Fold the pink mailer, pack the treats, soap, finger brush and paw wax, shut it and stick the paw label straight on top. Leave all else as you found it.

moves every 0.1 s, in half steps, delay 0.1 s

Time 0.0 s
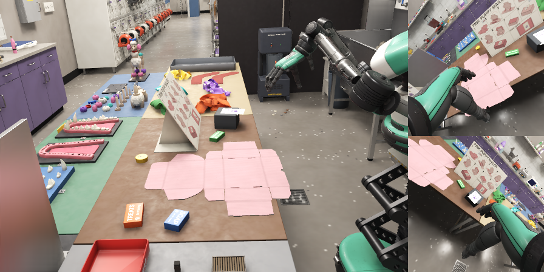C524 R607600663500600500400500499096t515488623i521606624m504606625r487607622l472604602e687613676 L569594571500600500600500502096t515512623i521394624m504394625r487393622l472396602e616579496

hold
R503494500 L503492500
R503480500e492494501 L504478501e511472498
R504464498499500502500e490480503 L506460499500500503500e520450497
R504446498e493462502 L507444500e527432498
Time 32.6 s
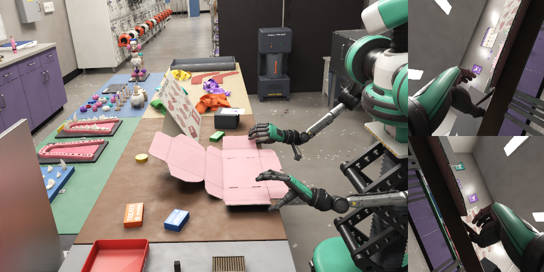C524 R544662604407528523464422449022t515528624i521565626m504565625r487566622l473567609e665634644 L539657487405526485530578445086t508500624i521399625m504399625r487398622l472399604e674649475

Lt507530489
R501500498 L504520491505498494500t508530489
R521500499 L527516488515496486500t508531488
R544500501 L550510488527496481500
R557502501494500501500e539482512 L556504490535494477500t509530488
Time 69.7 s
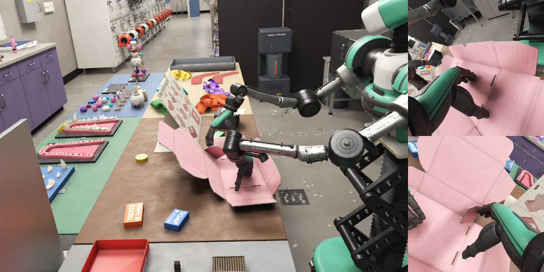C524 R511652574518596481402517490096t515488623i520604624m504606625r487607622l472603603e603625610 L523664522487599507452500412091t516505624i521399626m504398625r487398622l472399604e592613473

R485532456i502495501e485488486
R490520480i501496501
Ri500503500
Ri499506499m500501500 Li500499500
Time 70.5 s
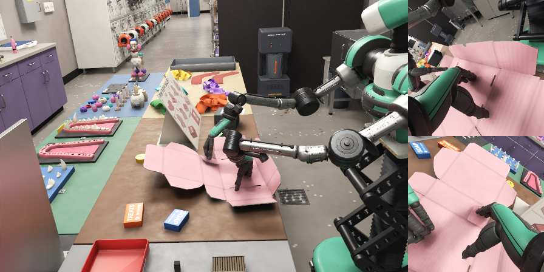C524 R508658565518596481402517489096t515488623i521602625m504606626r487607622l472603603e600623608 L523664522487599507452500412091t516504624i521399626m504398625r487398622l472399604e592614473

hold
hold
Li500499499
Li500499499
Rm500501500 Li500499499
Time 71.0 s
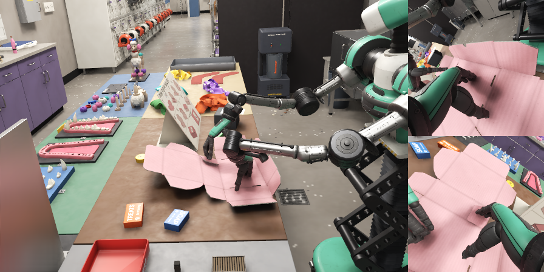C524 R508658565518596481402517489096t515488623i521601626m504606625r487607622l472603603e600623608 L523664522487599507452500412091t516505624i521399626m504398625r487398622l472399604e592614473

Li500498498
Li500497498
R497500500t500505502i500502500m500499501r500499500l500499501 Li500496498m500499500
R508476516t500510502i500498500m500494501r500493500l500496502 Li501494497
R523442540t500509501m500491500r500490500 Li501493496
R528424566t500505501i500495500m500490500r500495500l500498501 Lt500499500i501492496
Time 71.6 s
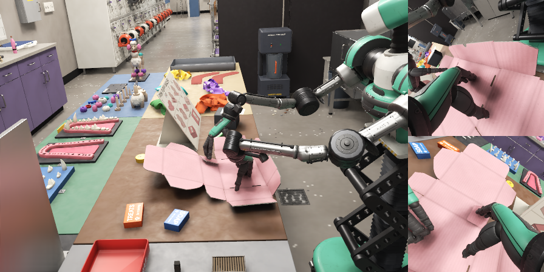C524 R509656566518596481402516489096t515491624i521602625m504605626r487605622l472602604e600623608 L523664522487599507452500412091t516505624i521400626m504398625r487398622l472399604e592614473

R524428584501498498500t500502500i500496500m500496500r500496500 Li501493496
R526456595500494503500m500497500r500498500 Li500499500
R535488599501490508500l500503498 Li500505503
R547522596499488514500t500500499i500499500 Lm501500501
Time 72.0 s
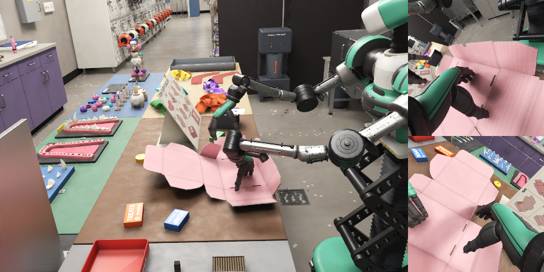C524 R514643579518597481402516489084t515497626i521596626m504597625r487598622l472600605e604623619 L523664522487599507452500412095t515504624i522392622m504398625r487398622l472399604e592614473

R555542590500484520500t500503501i500497500m500499500l500503498 Li499505502
R568554576497484523500t501500500i500501500l500503499
R582554565496484525500t500504500i500499500m500499500l500498502 Li499503501
R597548548494484528500t500511501i500496501m500497500l500493504
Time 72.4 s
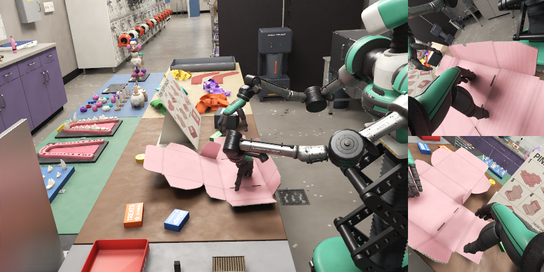C524 R523647597508598483402504480081t515498625i521594626m504595625r487596622l472603603e622630634 L523664522487599507452500412092t516504624i521397625m504398625r487398622l472399604e592614473

R605544534491484531500t500519501i500491501m500495500
R610542523491486531500t500497499i500501499m500501500 Li500502501
R611540519490488533500
R599538512492494534500i500506499 Lt501499500
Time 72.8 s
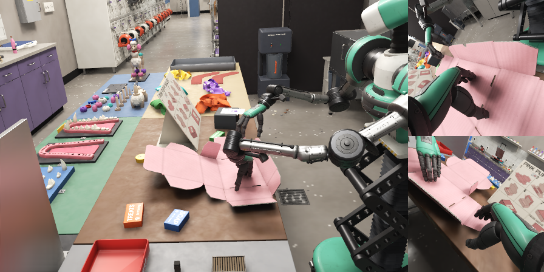C524 R545657606487597478408480468064t515511626i521589626m504591625r487596622l472596606e653635644 L523664522487599507452500412092t515505624i521398625m504398625r487398622l472399604e592614473

R581536506492502537500
R561532499495510536500t500498500 Li501501500
R549528495495514536500e600498445 Lt501499500
R539524485495518534500e582498442
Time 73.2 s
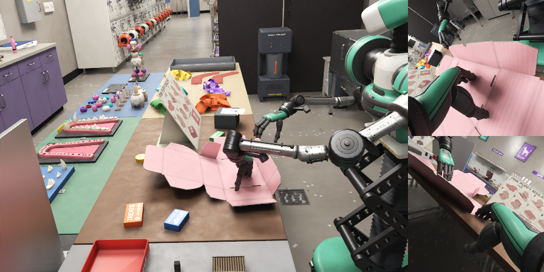C524 R560663607466590473416458466081t515499624i521595625m504595625r487596622l472596607e682633639 L524664522487599507452500412091t515505624i521399626m504398625r487398622l472399604e592614473

R531522479497524530500e568494446 Lm501499501
R524518465502528527500e558508421 Li501499499
R517514458504532521500 Li500499498
R508506463505526514500 Lt501499500i500497498
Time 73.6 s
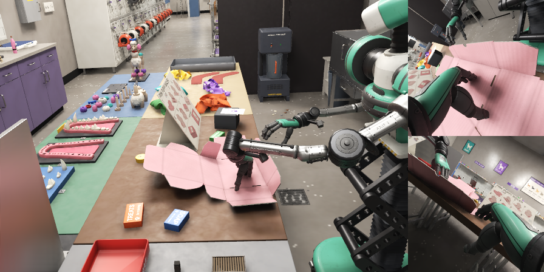C524 R568667602441578480425437480081t515498624i521595625m504595625r487596622l472596607e697633627 L523664522487599507452500412090t516505624i521401626m504399625r487398622l472399604e592613473

Li500497498
hold
Li500499501
Lt502500500i500501501
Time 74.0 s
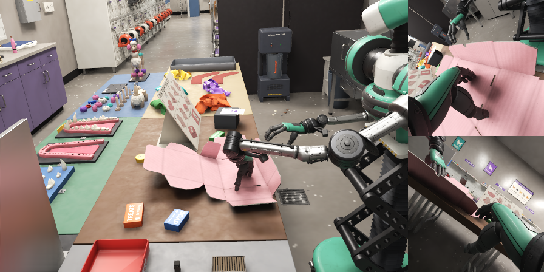C524 R569668598434574489427433487081t515498624i521595625m504595625r487596622l472596607e701636612 L523664522487599507452500412092t516504624i521397624m504398625r487398622l472399604e592614473

hold
hold
hold
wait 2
Li500501501
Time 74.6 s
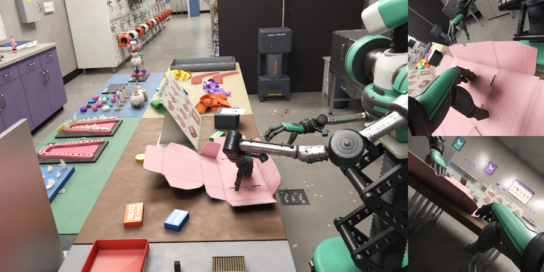C524 R569668598434574488427433487081t515498624i521595625m504595625r487596622l472596607e701636612 L523664522487599507452500412092t516505624i521398625m504398625r487398622l472399604e592613473

hold
hold
Lt503500500
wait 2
Re499496517 Li500501500
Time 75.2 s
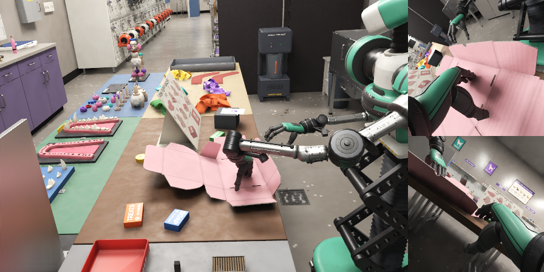C524 R569668598434574488427433487081t515498624i521595625m504595625r487596622l472596607e701636612 L523664522487599507452500412092t516505624i521398625m504398625r487398622l472399604e592613473

Re499492532
Re496492535
Re497492528
Re497494523
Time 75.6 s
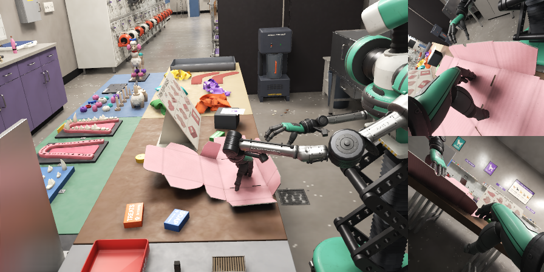C524 R569668598434574488427433487081t515498624i521595625m504595625r487596622l472596607e700635617 L523664522487599507452500412092t516505624i521398625m504398625r487398622l472399604e592614473

R500502500e497494520 Lm501500500
Re497494518 Lm501500500
Lm500499500
Re498496513 Lm500500501
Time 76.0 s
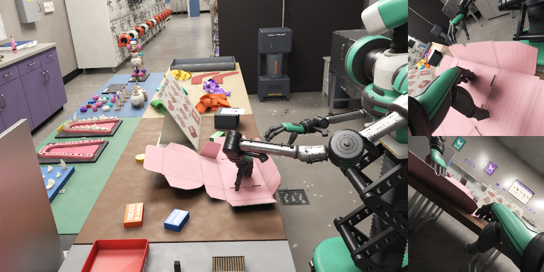C524 R569668598434574488427433486081t515498624i521595625m504595625r487596622l472596607e700634621 L523664522487599507452500412092t517505624i521398625m504398625r487398622l472399604e592614473

R495502496498502499500
R478512486500512497500e487528458
R458520473500520493500e472550411
R439516471502516484500
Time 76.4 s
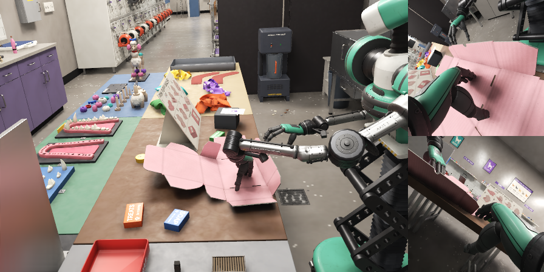C524 R567670596434575491426434490081t515498624i521595625m504595625r487596622l472596607e699636619 L523664522487599507452500412092t517505624i521398625m504398625r487398622l472399604e592614473

R433504479502506474500
R436488492503500472500 Lm501500500
R445478496502500474500
R452472491503500477500
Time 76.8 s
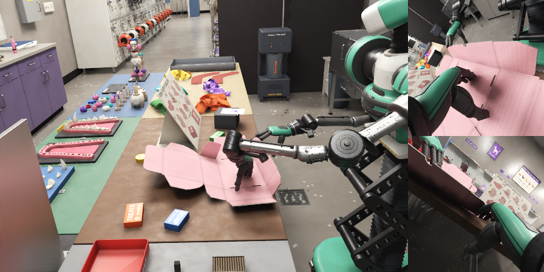C524 R555670593447585496416447493081t515498624i521595625m504595625r487596622l472596607e685645612 L523664522487599507452500412092t517505624i521398625m504398625r487398622l472399604e592614473

R455470481501498476500
R459468471502498474500m500501500
R464468465503498472500
R471470458502498474500
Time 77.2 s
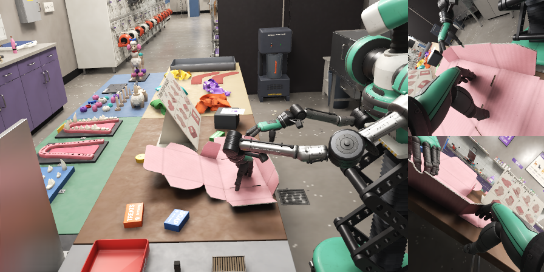C524 R547664590462593497408462493081t515498624i521594626m504595625r487596622l472596607e669649614 L523664522487599507452500412092t517505624i521398625m504398625r487398622l472399604e592614473

R478472453501498476500i501502500e417504490
R488474450501500478500e426496499 Lt501500501i500502501m500500501
R493480452503500482500e439496494
R497488468503500490500
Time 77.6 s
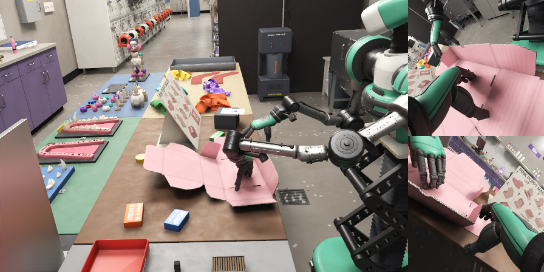C524 R543659581478597498403478493082t515498624i521595626m504595625r487596622l472596607e652651611 L523664522487599507452500412091t517505624i521399626m504398625r487398622l472399604e592614473

R498496486501498496500 Lt501500500
hold
hold
hold
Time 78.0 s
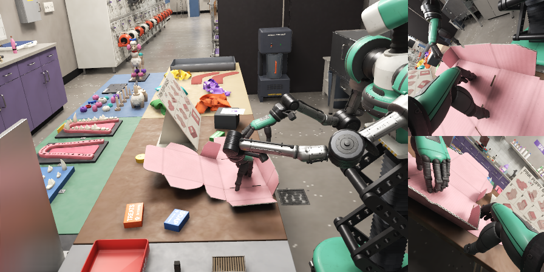C524 R543658578481598499402481492082t515498624i521596626m504595625r487596622l472596607e647650610 L523664522487599507452500412091t517505624i521399626m504398625r487398622l472399604e592614473

R498498489500500497500t500506500i500495500m500494500r500494500l501495502e489498502
R499494479500500493500t500511500i500490500m500489500r500489500l501490503e476494502
R497492475502500491500t500512500i500489500m500488500r500488500l501489502e468492503 Li501500500
R498492476502500491500t500511500i500489500m500488500r500488500l500489501e468492503
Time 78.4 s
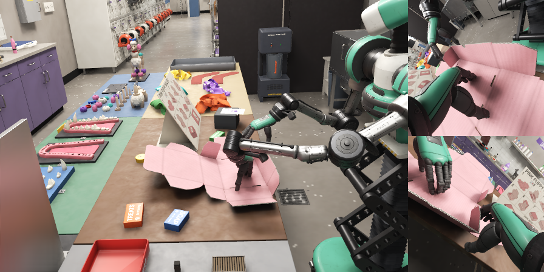C524 R543657576483599499402483493068t515506624i521589626m504588625r487589622l473589609e645650610 L523664522487599507452500412091t517505624i521399626m504398625r487398622l472399604e592614473

R500496477500500490500t500511500i500489500m500488500r500488500l500489500 Lt501500500m501499501
R500496480500498490500t500510500i500489500m500488500r500488500l500489500 Li500499500
R502496481500498490500t500509500i500501500m500488500r500488500l500489500e476494495
R502496484502500491500t500501500m500488500r500488500l500489500e478494503 Lm501499500
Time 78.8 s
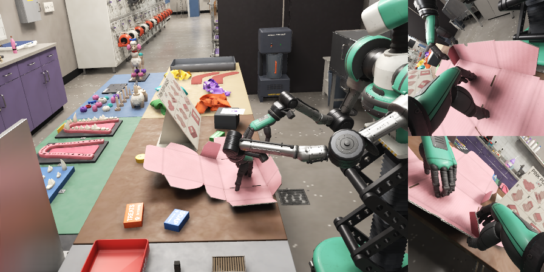C524 R544656572490599499401490492042t515518625i521577626m504573625r487574622l473575609e640649610 L523664522487599507452500412091t517505624i521399626m504398626r487398622l472399604e592614473

R500498487t501504499i500494499m500499499r500496500l500497500
R497502490500500497500t502519495i500481497m500498498 Li500499500
R495502494t504535488i500475495m500496497e492496504
R495502494t502526492i500486497m500496498e489494512 Lt500499500
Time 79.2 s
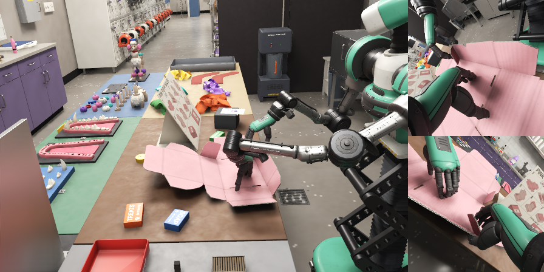C524 R544656569493600500401493493026t515527623i521569624m504567624r487568622l473570609e636648610 L523664522487599507452500412091t517504624i521398626m504398625r487398622l472399604e592614473

R495502494t501511497i500493499m500495499r500498500l500498500
Rt500499502i500495500m500496501r500493500l500493500
R496502492500500497500t501503500i500492498m500495500 Li500499499
R496504492t502509497i500491497m500495499
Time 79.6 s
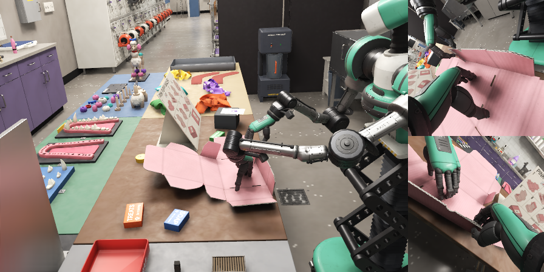C524 R543656569493600499401493493006t515541620i521561623m504562623r487566622l473568609e635647611 L523664522487599507452500412091t517505624i521399626m504398625r487398622l472399604e592614473

R496504492t503517493i500491497m500496499
R496502492t504521490i500490496m500496498 Li501498498
R494502491t505523488i500487495m500496498 Lt500499500i501497498m500499501
R496504489t505523488i499486494m500495497 Lt500499500i501496497
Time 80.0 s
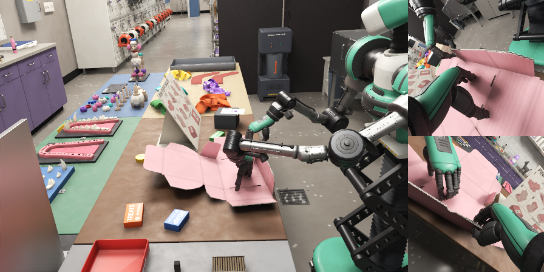C524 R543656568494600500400494493003t515541620i521559623m504558623r487561622l473563609e634647610 L523664522487599507452500412091t517505624i521400626m504399625r487398622l472399604e592614473

R497504488500498497500t505524488i499482493m500490497r500498500l500498500 Li501494497
R497504488t504521490i499483494r500495500l500495500 Li500494496
Rt505519492r500495500l500495500 Li500496499m500498501
R500506490t504516494i500487496m501493497 Li499502501
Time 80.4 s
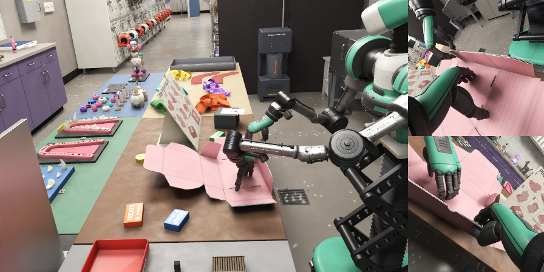C524 R542656567494600500400494493002t514541620i520559624m503557623r487559622l473561609e633647609 L524664522487599507452500412093t516505624i522395623m504399625r487398622l472399604e592614473

Rt504511497i500490497m501495498 Li500504502m500497500
Rt503506499i500494499m501496499 Li500504502
Rt503501500i500496499m501497499 Lm500496500
Rt503499501i500499500m501499500 Li500501501
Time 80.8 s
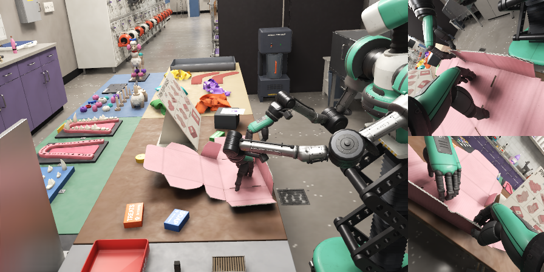C524 R542656567494600500400494493004t514538622i520558624m504556624r487556622l473558609e633647609 L524664522487599507452500412092t516505624i521397625m504399625r487398622l472399604e592614473

R499506494t502498501i501501500
Rt501498501m500502501 Li500502500
Rt501500500i501500500m499500501r500497500l500497500
Rt500501500 Li500502500m499496501
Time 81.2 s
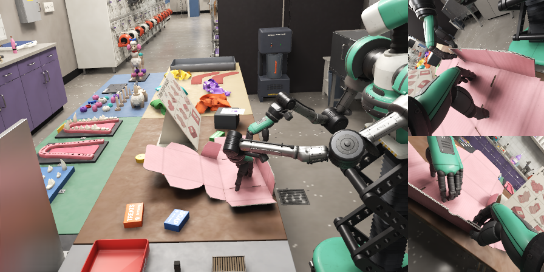C524 R542657566495600499400495492009t515533624i521559624m505556624r487556622l473558609e633647609 L523664521487599507452500412091t516504624i521398625m504398625r487398622l472399604e592614473

Rt500501500i500500501m500500501
Li499501501
Rt501500500
hold
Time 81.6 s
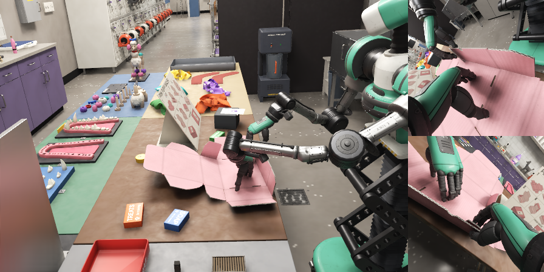C524 R542657566495600499400495492010t515532624i521560625m504557625r487553622l472555609e633647609 L524664521487599507452500412091t516504624i521398625m504398626r487398622l472399604e592614473

hold
Rt500501500 Li500501500
Rt500501500
Rt499500500i500501500m500501500r500501500l500501500
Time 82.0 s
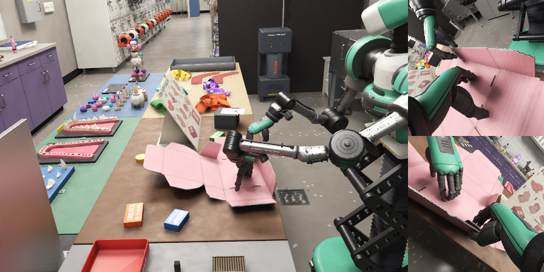C524 R542657566495600499400495492012t516531625i521560626m504557625r487553622l472555609e633647609 L524664521487599507452500412090t516504624i521399626m504399626r487398622l472399604e592614473

Rt500499500i500502500m500502500r500502500l500502500
Rt500498500i500503500m500503500r500503500l500503500 Li501500500
Rt500498500i500503500m500503500r500503500l500503500 Lm500495500
R497500500t500495499i500507500m500508500r500508500l500507500
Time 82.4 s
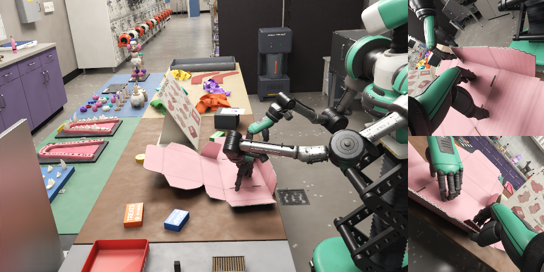C524 R542657566495600499400495492017t515528625i521562626m504559625r487555622l472557609e633647609 L524664521487599507452500412091t516504624i521399625m504399626r487398622l472399604e592614473

Rt500489499i500513499m500513500r500514500l499516500
Rt500483499i500519499m500516500r500518500l500520500 Lt501500500
Rt500478498i499523498m500517500r500520500l499520500
Rt500482500i500517500m500519500r500521500l501520499
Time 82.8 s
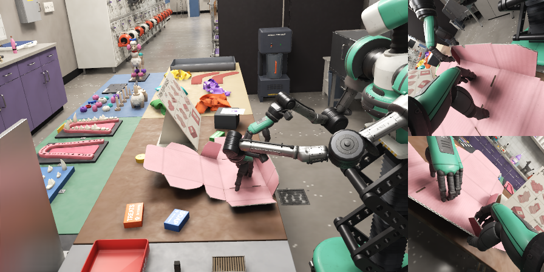C524 R542657566495600499400495492039t515518624i521574625m504571625r487568622l472571610e633647609 L523664521487599507452500412091t516504624i521398625m504398626r487398622l472399604e592614473

Rt500485500i500514500m500519500r500518501l501518497 Lm499495499
Rt500486501i500512501m500519500r500520500l501516495
Rt500491500i500510501m500514500r500515499l500511495
Rr500510499 Lm500499500
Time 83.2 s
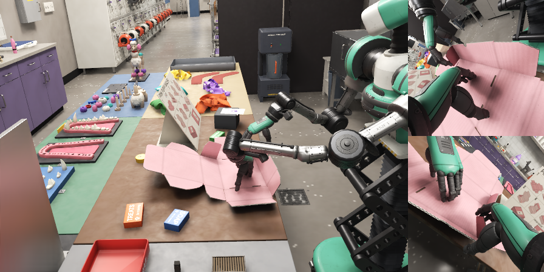C524 R542657566495600499400495492083t515497624i521596625m504594625r487592623l472595607e633647609 L523664522487599507452500412093t516504624i521398625m504395625r487398622l472399604e592614473

Lm501503500
R498498503 Lm501504500
R496486512
R494474521
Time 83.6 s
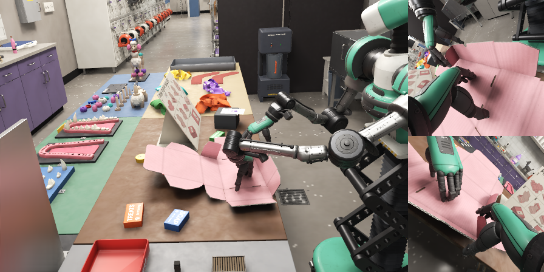C524 R542656566495600499400495492095t515492624i521602625m504602625r487602622l472600604e633647609 L523664522488599507452500412092t516504624i521398625m504397625r487398622l472399604e592614473

R493464522 Li499500500m500501501
R494462518
R495460514
R494460511502496501500
